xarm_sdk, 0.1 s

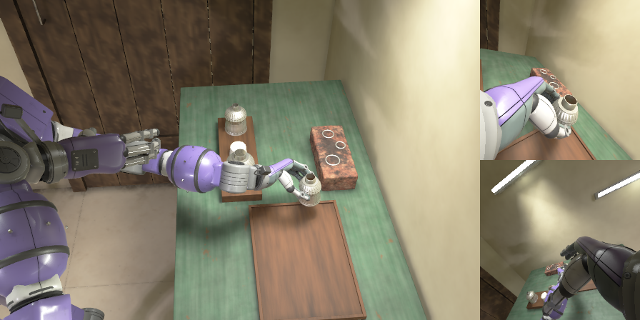R 359 90 491, 8 87 -49, 100 -7 4, 96, tips 15 -12 123, 21 106 124, 4 106 125, -13 107 122. L 730 313 112, 81 -20 -56, -23 -97 0, 47, tips 15 -15 124, 21 -77 125, 4 -77 125, -12 -73 121. Base. Camera 619 -500 1060, -6 69 -72, 100 8 -1
right.set_servo_cartesian([358.9, 90.3, 490.8, 175.8, -60.5, 89.7])
right.set_gripper_position(850)
right.move_thumb(15.0, -12.0, 123.1)
right.move_index(21.1, 105.6, 124.2)
right.move_middle(4.0, 106.3, 125.3)
right.move_ring(-12.5, 106.7, 121.6)
left.set_servo_cartesian([730.4, 312.7, 111.7, 179.7, -56.0, -13.4])
left.set_gripper_position(414)
left.move_thumb(14.9, -15.4, 124.5)
left.move_index(21.0, -77.0, 125.3)
left.move_middle(4.2, -77.3, 125.3)
left.move_ring(-12.3, -72.9, 121.2)
base.move(0.0, 0.0, 0.0)

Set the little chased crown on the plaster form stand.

right.set_servo_cartesian([358.7, 90.5, 490.9, 175.7, -60.5, 89.7])
left.set_servo_cartesian([715.0, 345.0, 155.8, 179.7, -56.0, -11.4])
left.set_gripper_position(284)
left.move_thumb(15.9, -33.7, 121.4)
left.move_index(20.8, -66.4, 124.3)
left.move_middle(4.2, -71.8, 124.3)
left.move_ring(-12.2, -71.2, 120.9)
